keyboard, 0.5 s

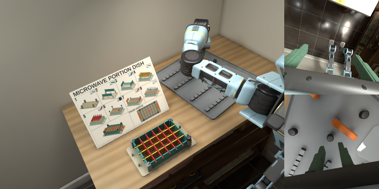R 242 825 1107, 0 100 -1, 99 -1 -14, 32. L 399 658 48, 0 100 0, -59 0 81, 110. Base. Camera 905, -9 70 71, 99 13 0

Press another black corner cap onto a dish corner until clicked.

R> d1 f17 w3
